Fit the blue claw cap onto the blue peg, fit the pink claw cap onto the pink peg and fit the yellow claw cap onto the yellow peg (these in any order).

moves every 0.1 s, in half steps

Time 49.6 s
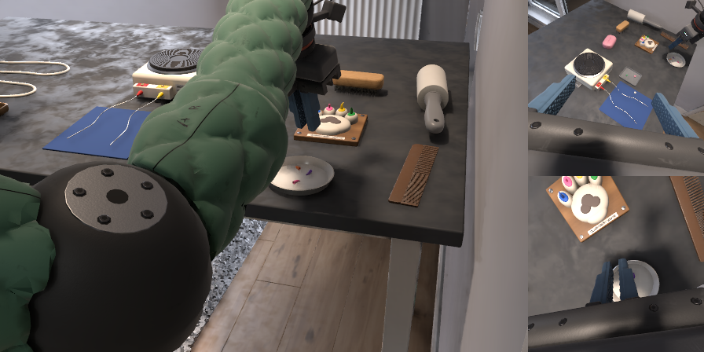C530 R513594444519595523580498440010e479550311 L410543491581556518516508402110e245493513

R461530412506514499500
R469536429506514499500
R477538452503510500500
R488536472503506500500
R495526489
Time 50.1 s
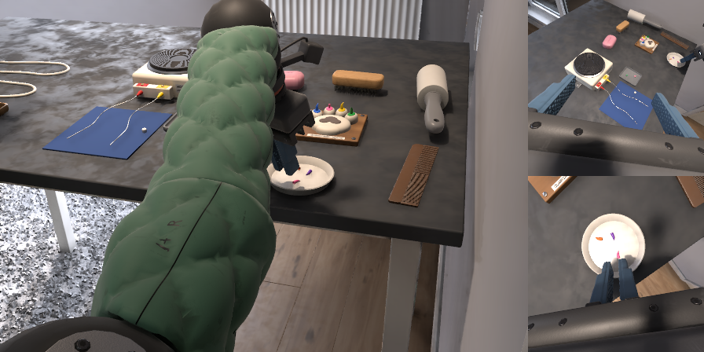C530 R506601428523594525574500433010e480558292 L410543491581556518516508402110e245493513

R500518497
hold
hold
hold
hold
R510504510497502500500
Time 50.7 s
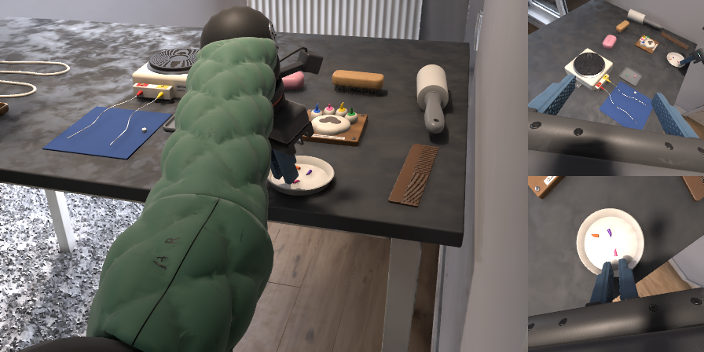C530 R505603427523594526574500432010e479559291 L410543491581556518516508402110e245493513

R517506517498504499500
R518510523500504500500
R515514518
R512514511
R507514505
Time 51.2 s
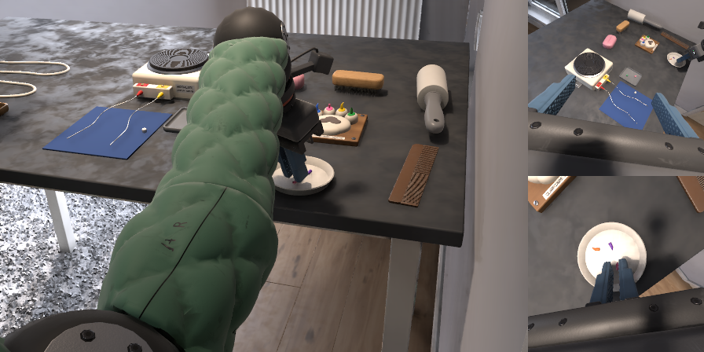C530 R509605431524594525572500431010e479559295 L410543491581556518516508402110e245493513

R503514502
R500514503
hold
R500506503
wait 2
R500506503500500500497
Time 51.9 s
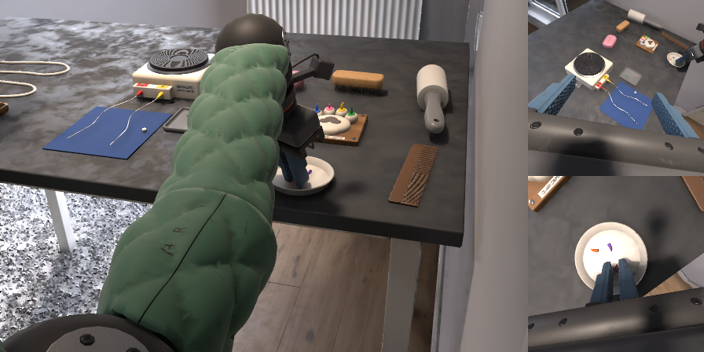C530 R509607431524594525572500431010e479560295 L410543491581556518516508402110e245493513

hold
R500504503
R500504503500500500497
hold
hold
R502500501499502502500
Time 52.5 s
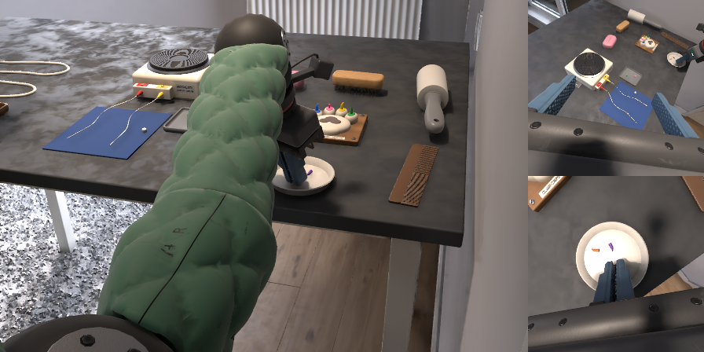C530 R509607431524594525572500431004e479560295 L410543491581556518516508402110e245493513

R502494501499508502500
R500488503498526506500
R498488503496542509500
R498490503495554511500
R499494502494562508500
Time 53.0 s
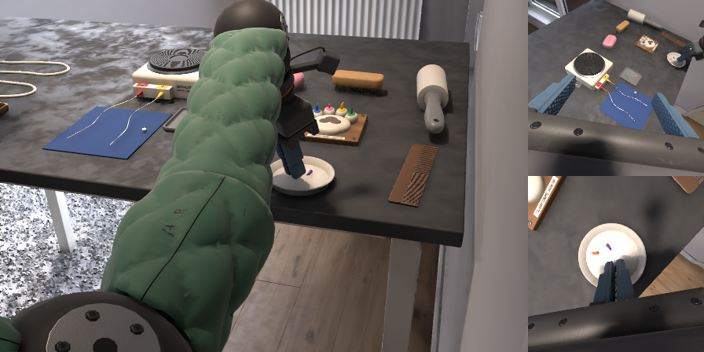C530 R509604431524596517551502414004e478559300 L410543491581556518516508402110e245493513

R499496502495564507500
R499498502495564507500
R500500500495564504500
R500502500494566501500
R500506503494564498500
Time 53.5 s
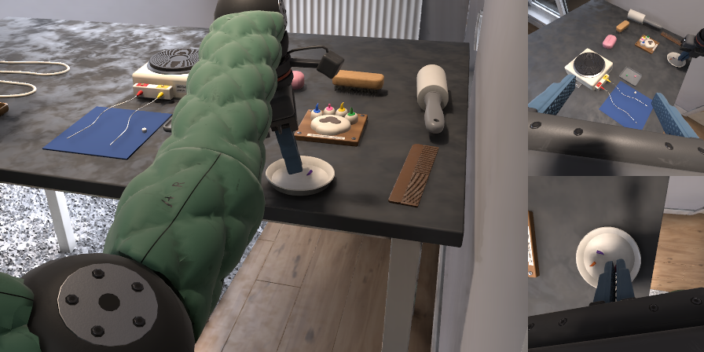C530 R509602430524597499496500400004e476561310 L410543491581556518516508402110e245493513

R500508503495566497500
R503510502495564494500e492498529
R503512502494564491500e500480524
R503514502495558489500e508464523
R503514502497550490500e511460515
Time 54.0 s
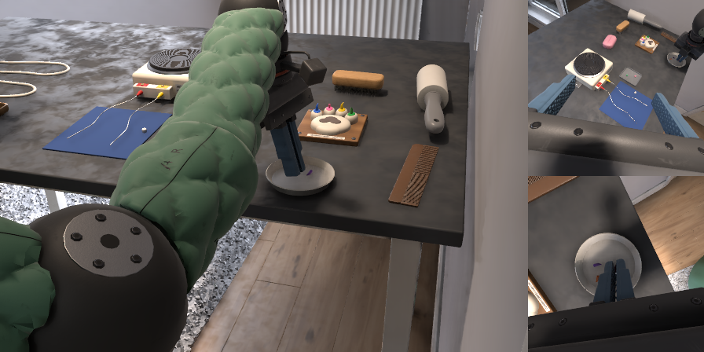C530 R509604431524595481443498418004e474558319 L410543491581556518516508402110e245493513

R503512502497536493500e510466507
R503514502498522496500e507478505
R500514503500510497500e505490496
hold
R500504503500500500500
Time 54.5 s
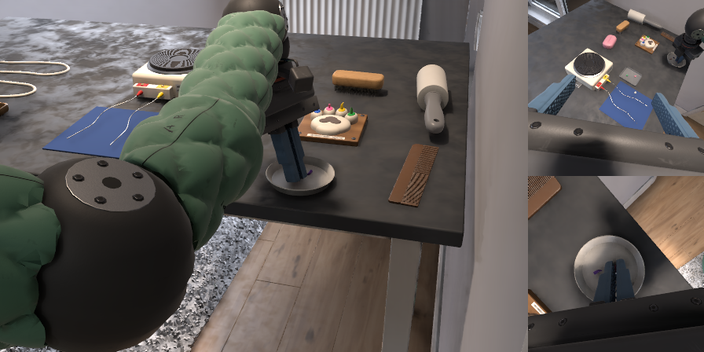C530 R509607430524594476428500430004e475553322 L410543491581556518516508402110e245493513

R500504503499500502510
R500504503500500500506
R500504503500500500500
hold
hold
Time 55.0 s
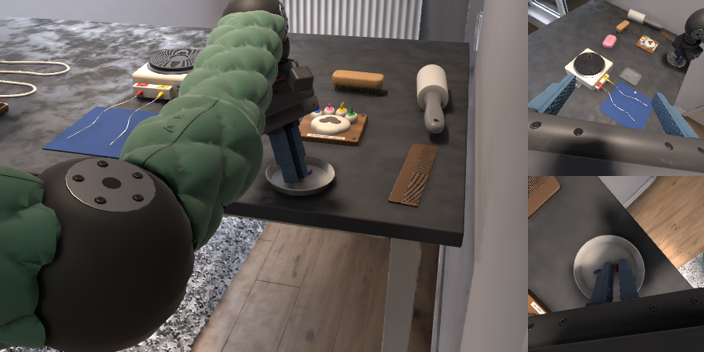C530 R509607431524594476428500430010e475553322 L410543491581556518516508402110e245493513

hold
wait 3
R502502501
hold
hold
hold
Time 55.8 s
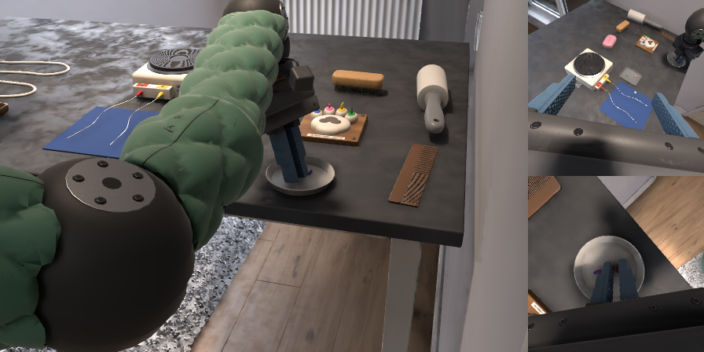C530 R509606430524594476428500430010e475553322 L410543491581556518516508402110e245493513

R500498503507500507500
R498492503517500517500
R498490503530500531500
R495492507539500539500
R495494507546500547500
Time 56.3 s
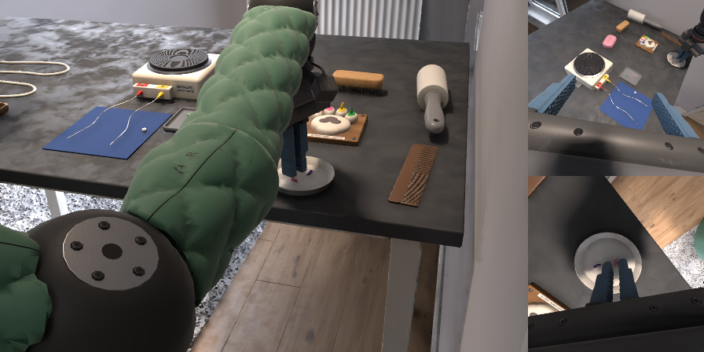C530 R508603431501600498428500430010e476558315 L410543491581556518516508402110e245493513

R494494508552500551500
R496496509555500553500
R496498509554500552500
R495500507550500550500
R497502505545500544500
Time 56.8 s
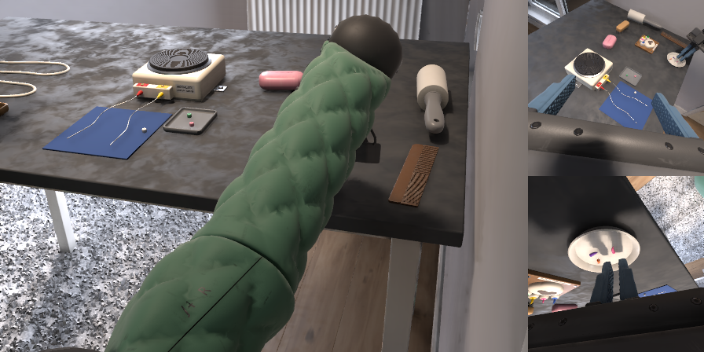C530 R507602433460582541429500430010e471574303 L410543491581556518516508402110e245493513

R499504504535500534500
R500504503524500524500
R500504503516500516500
R500506503509502509500
R499506504504500505500
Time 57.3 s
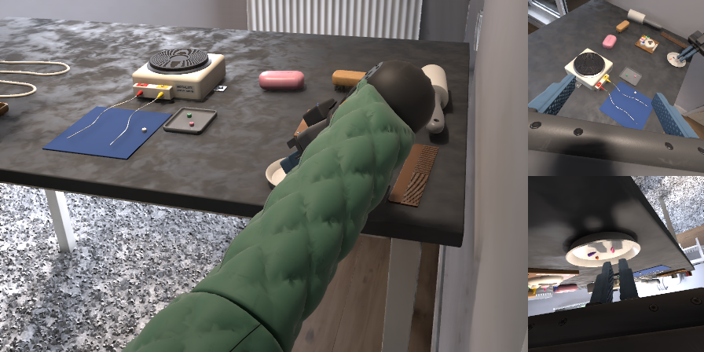C530 R507602433448566554428500431010e467582301 L410543491581556518516508402110e245493513

hold
R500502503500500500500
hold
hold
R500512503
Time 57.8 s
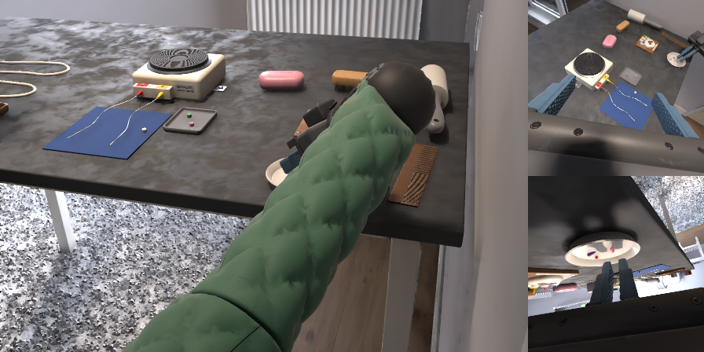C530 R507602433448565555428500430010e467582301 L410543491581556518516508402110e245493513

R499518504500502500500
R499520504
R500516503
R499516502
R499514502
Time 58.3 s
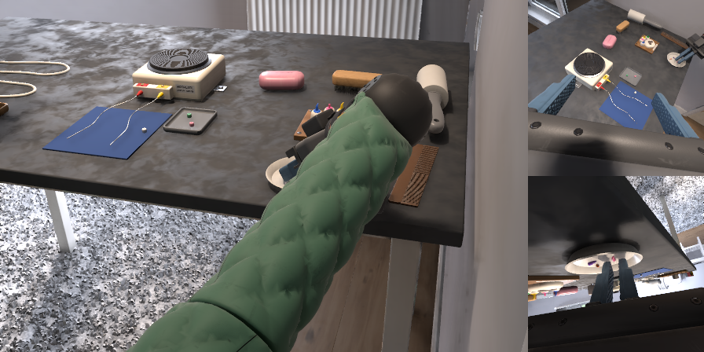C530 R506605433448565555428501431010e466584301 L410543491581556518516508402110e245493513

hold
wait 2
R502506501500500500497
hold
hold
R500506503497500500497
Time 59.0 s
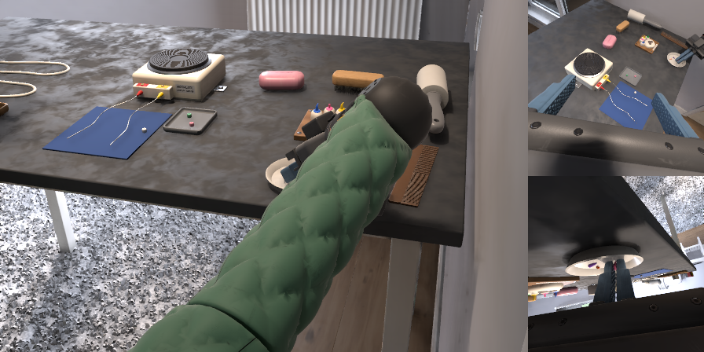C530 R506606433448565555428501431004e466584301 L410543491581556518516508402110e245493513

hold
hold
hold
hold
R500504503495500494500e500502493
R500504503488500489500
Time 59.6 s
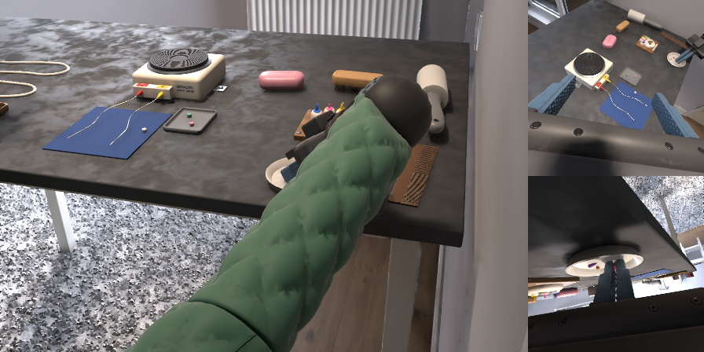C530 R506606433449567554428500431004e466584301 L410543491581556518516508402110e245493513

R499504504479500481500
R499502504474500474500
R499504504471500472500
R499504504471500472500
R500506503471500472500
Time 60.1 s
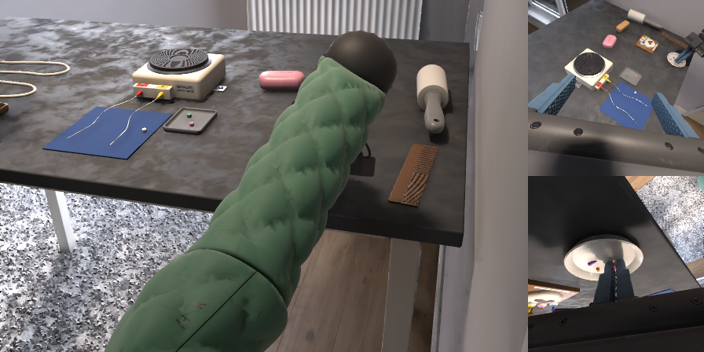C530 R506606433465586537427500431004e470575303 L410543491581556518516508402110e245493513

R500506503472500473500
R500506503474500477500
R500504503481500482500
R500504503488500489500
R502504501495500497510
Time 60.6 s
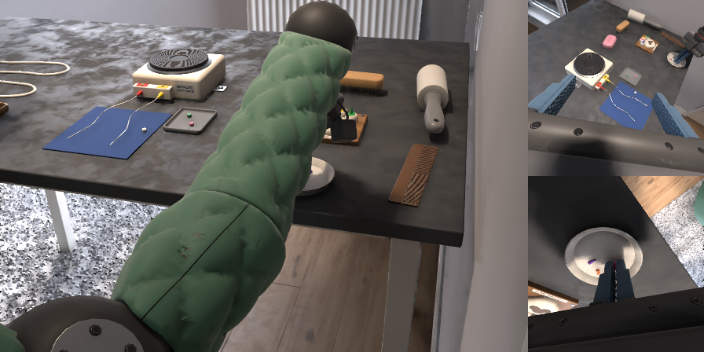C530 R506607433482596519427500431004e473568308 L410543491581556518516508402110e245493513

R502504501498500499506
R502504501500500500500
R500504503
hold
hold
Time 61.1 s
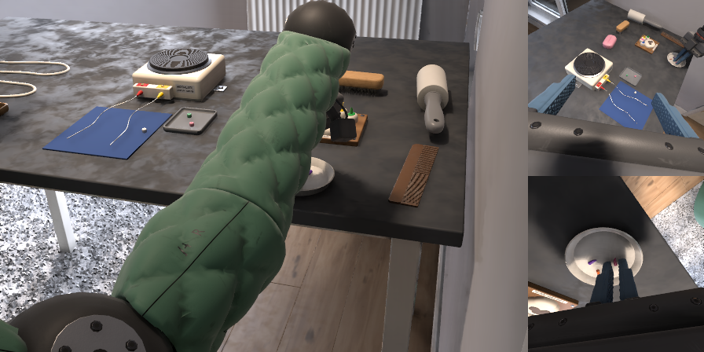C530 R506607433482597519427500431010e473567308 L410543491581556518516508402110e245493513

R499500504508502506500
R498496506517504514500
R498494506529506525500
R497492508538506534500
R499496504541508536500
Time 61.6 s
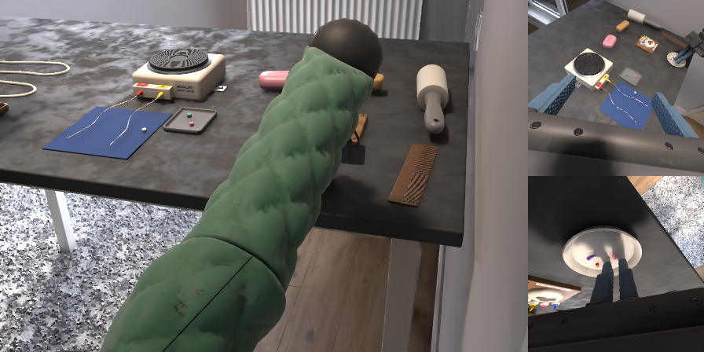C530 R505604435466585540425501434010e471574303 L410543491581556518516508402110e245493513

R500496503541508536500
R502500501532506527500
R500500503522504520500
R500502503514502512500
R500504503507502507500
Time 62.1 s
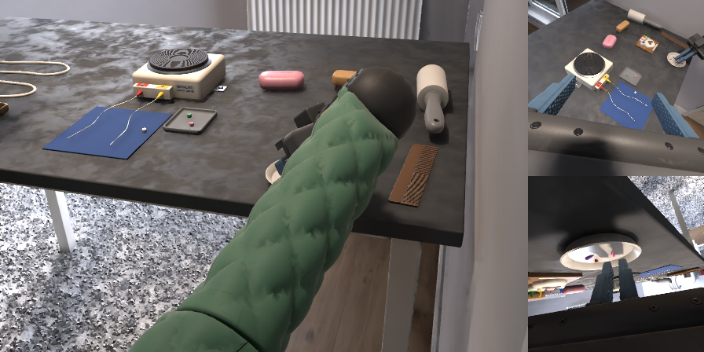C530 R505604434454566559422501438010e465585299 L410543491581556518516508402110e245493513

hold
hold
hold
R502510501
R503514500
R503516500
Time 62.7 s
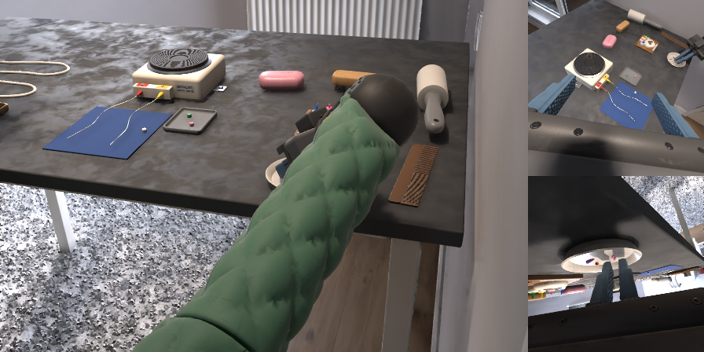C530 R505605434453565560421500438010e465586298 L410543491581556518516508402110e245493513

R502512501
R500510503
hold
hold
R502504501500500500497
hold
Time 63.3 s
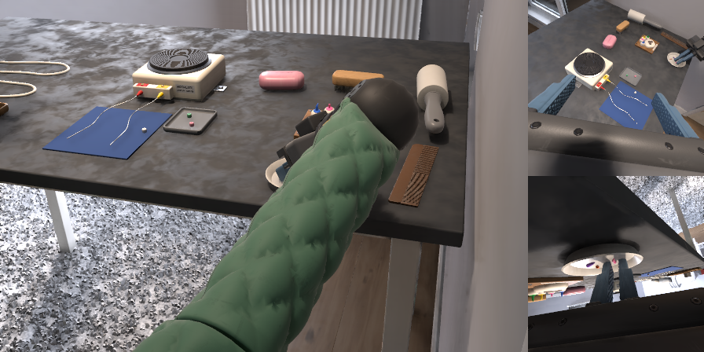C530 R505606434453565560421500438007e465586298 L410543491581556518516508402110e245493513

hold
hold
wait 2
R501488506501498496500e502498497
R502474511499494487500e507488500
R505468518500486468500
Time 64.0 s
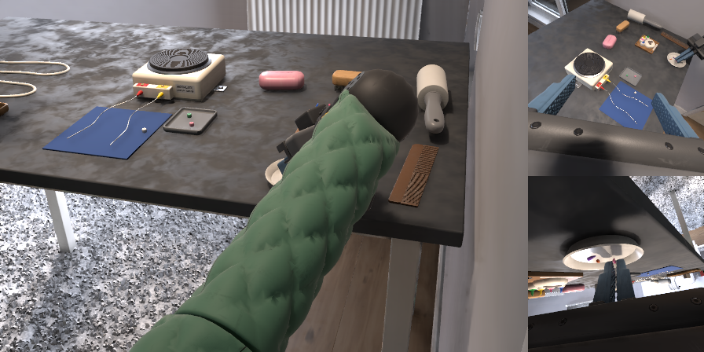C530 R506603435455567559423504437005e465585299 L410543491581556518516508402110e245493513

R506474523502476452500
R506478526500468441500
R508482530499464436500
R511486532497460434500
R513490534496456436500
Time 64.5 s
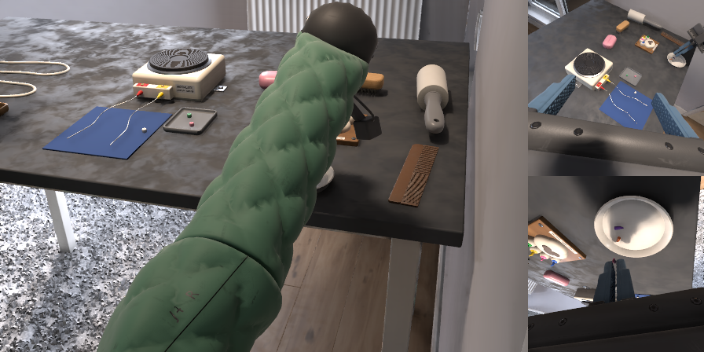C530 R507597441479585549454536419005e471574303 L410543491581556518516508402110e245493513

R515490538494454439500
R516492540491452443500
R518494544492450445500
R521494547492446445500
R524498546493444451500
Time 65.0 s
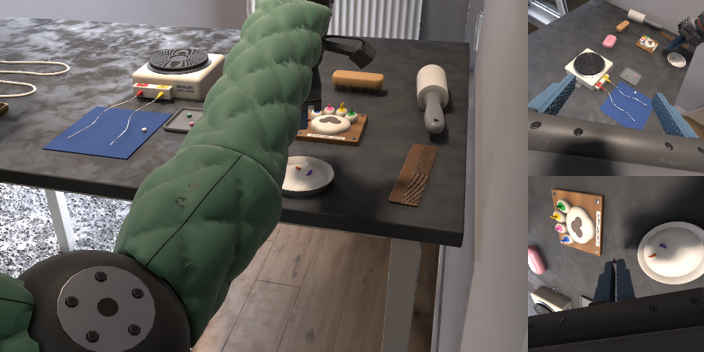C530 R512594451505592540514539409005e475561312 L410543491581556518516508402110e245493513

R523496550494442457500
R526500550496440461500
R524502549498438464500
R526502547501438467500
R523504543505438469500
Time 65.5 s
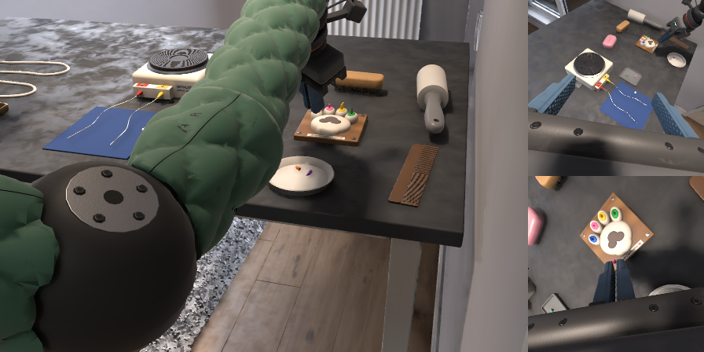C530 R518593463515589543570521432005e476553321 L410543491581556518516508402110e245493513

R523506540508438471500
R521508537510440475500
R520510531512444476500
R516510523512452479500
R512510518511462484500
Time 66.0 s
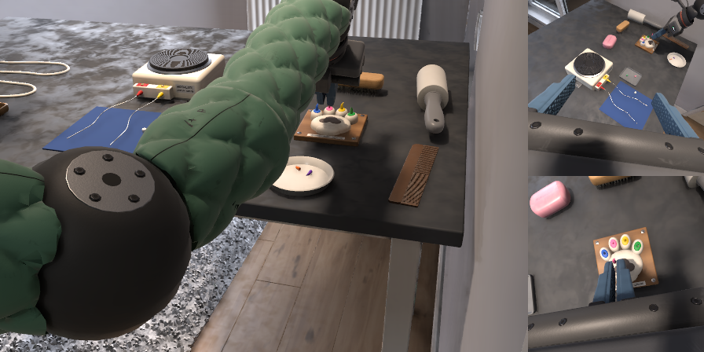C530 R523594471509582557597506477005e474553325 L410543491581556518516508402110e245493513

R507512515509472487500
R505514511506484492500
R501512508502492497500
hold
R502504504
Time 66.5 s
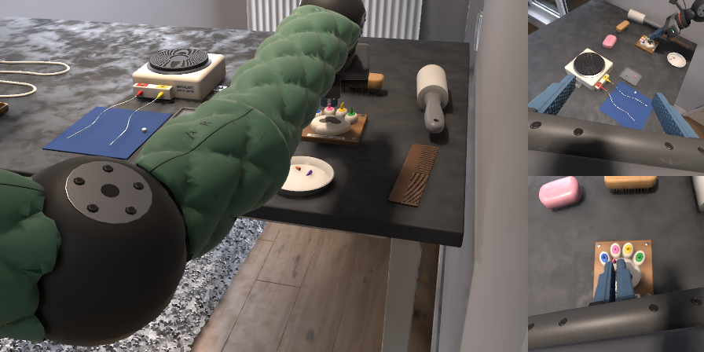C530 R524596474505579561600500491005e473555326 L410543491581556518516508402110e245493513

R503504502
hold
hold
R501504508498500499500
R502506514497500500500
R502510521494500501500
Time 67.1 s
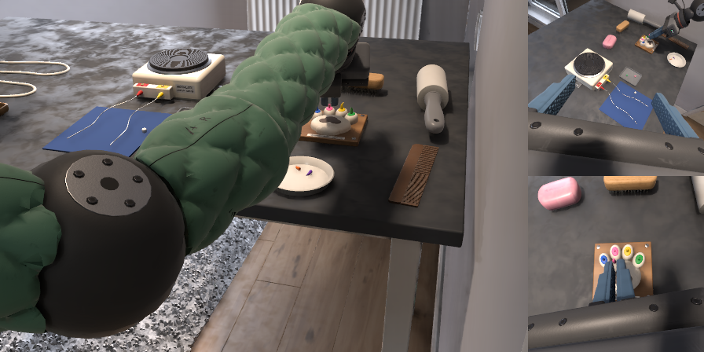C530 R524596475506579561600500491005e473554328 L410543491581556518516508402110e245493513

R503514524493500500500
R502516526493500500500
R504520522493500500500
R503520517
R504516512497500500500
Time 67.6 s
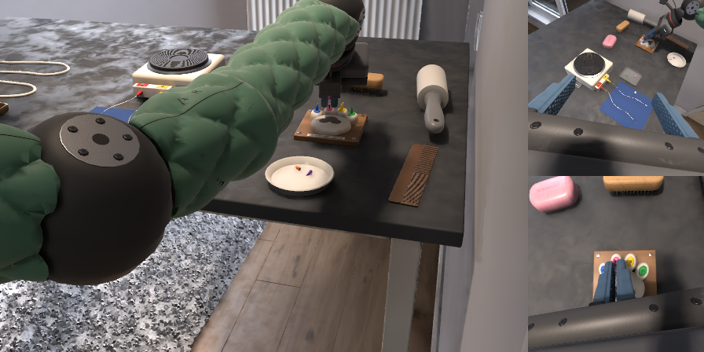C530 R525599480505583556600500491005e470552337 L410543491581556518516508402110e245493513

R503514507
hold
R500508503
hold
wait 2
R503504502497500500500
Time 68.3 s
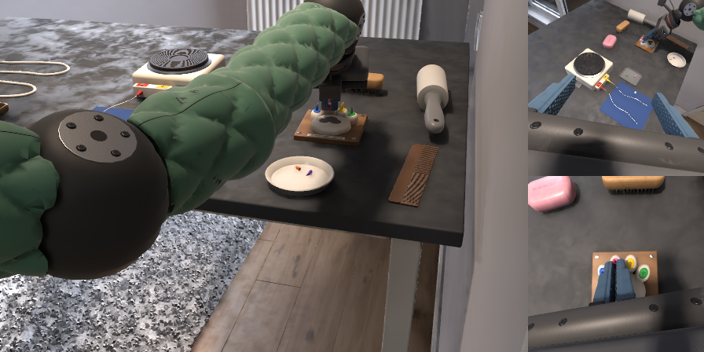C530 R525601480505583556600500491005e469552338 L410543491581556518516508402110e245493513

R503506502494500501500
R500506503490500500500
R500508503486500500500
R502506501480500501500
R500508503476500503500
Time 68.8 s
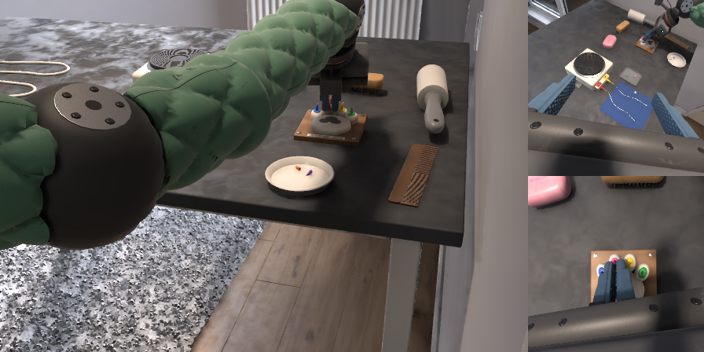C530 R525601480505588547600500491005e467548343 L410543491581556518516508402110e245493513

R502508501476502503500
R502506501477502501500
R502508501480500501500
R503506500482500502500
R502506501487500501500
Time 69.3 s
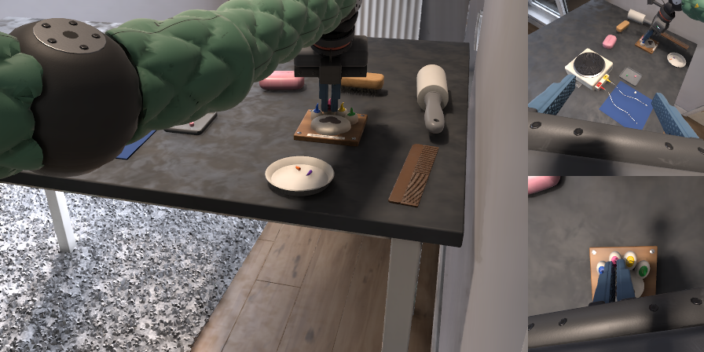C530 R525602480503595530600500491005e462541356 L410543491581556518516508402110e245493513

hold
hold
R503506502500500500505
hold
hold
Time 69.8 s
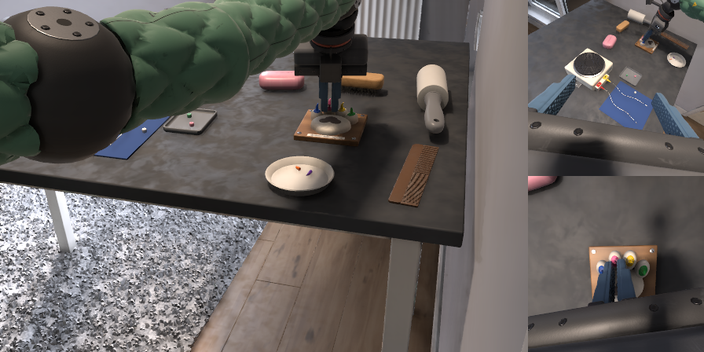C530 R525602480503596528600500491010e461540358 L410543491581556518516508402110e245493513

hold
R500502503
R500498503497500500500
R502492504
R501488506493500500500
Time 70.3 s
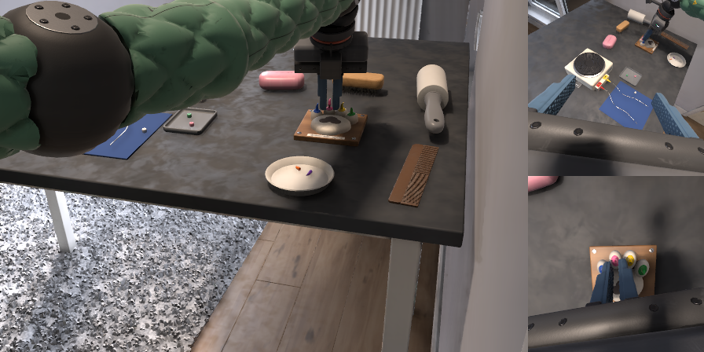C530 R525601480503596527600500491010e460539359 L410543491581556518516508402110e245493513

R503486502490500500500
R499486504490500500500
R500492503492500501500
R502496504
hold
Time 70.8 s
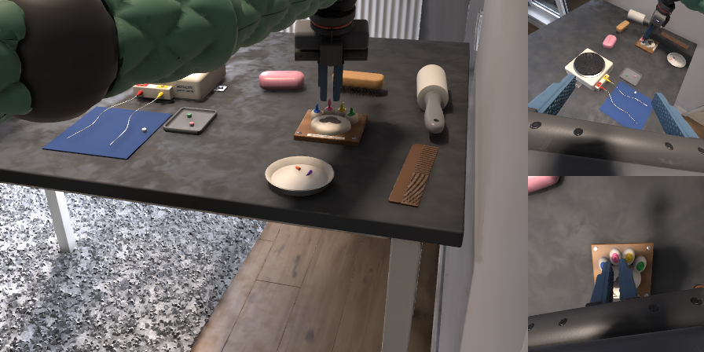C530 R525597480502598521600500491010e457535364 L410543491581556518516508402110e245493513

hold
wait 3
R502506504
R504506505
hold
R501504506
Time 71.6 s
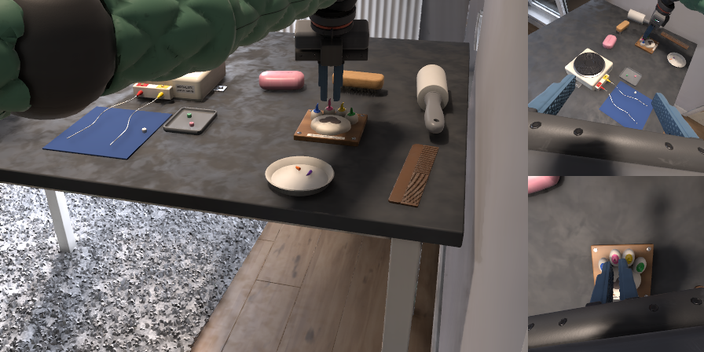C530 R525597480502598521600500491010e456535365 L410543491581556518516508402110e245493513

hold
R502504504500500500490
R500502507503500500500
R495500514506500499500
R497500522510500500500
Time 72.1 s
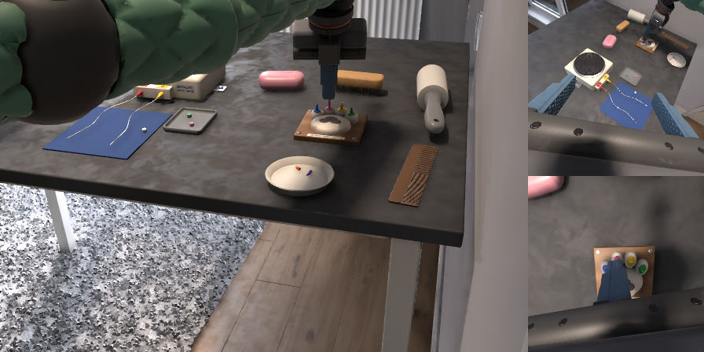C530 R524597482503597523600500491000e457535364 L410543491581556518516508402110e245493513

R501500530513500499500
R504502529510500500500
R504506525
R503512517
R503516510
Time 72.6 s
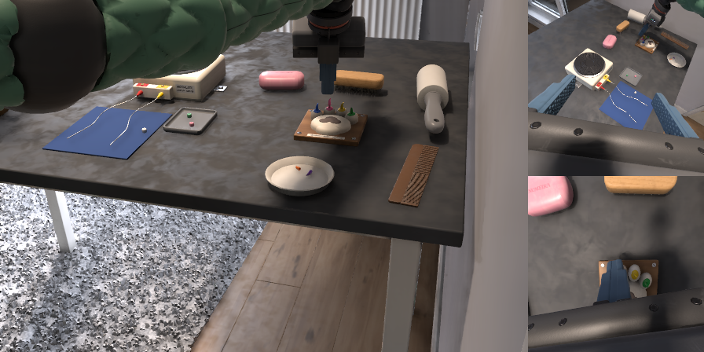C530 R524597487503596529600500491000e454535369 L410543491581556518516508402110e245493513

R503516502
R503510500
R502506497
R502506494
R502506494
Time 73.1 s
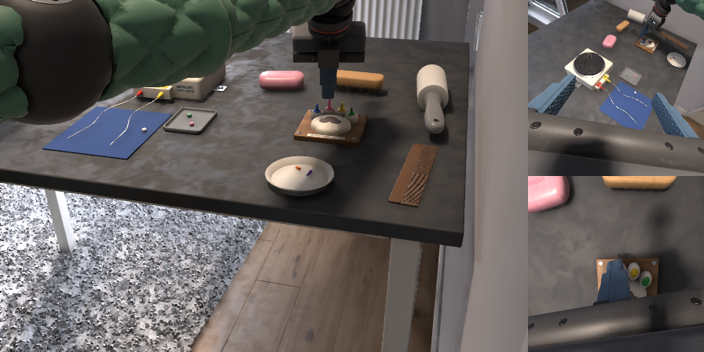C530 R524599485503596529600500491000e455536366 L410543491581556518516508402110e245493513

R501504496
R501504498
R500504500
R500500503
R502496504
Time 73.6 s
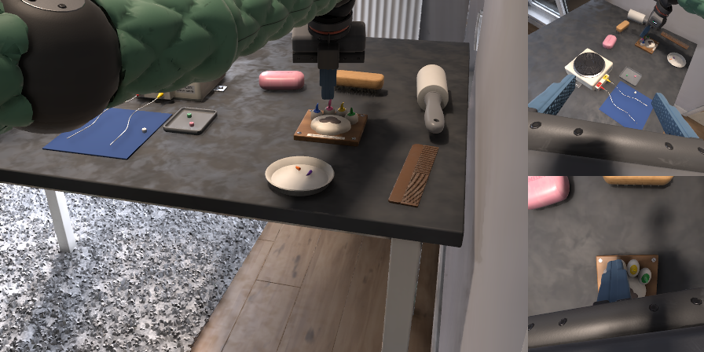C530 R524598484503596529600500491000e457537364 L410543491581556518516508402110e245493513

R502492504
R502492501
R501496491494500501500
R501502481489500502500
R501506481486500500500
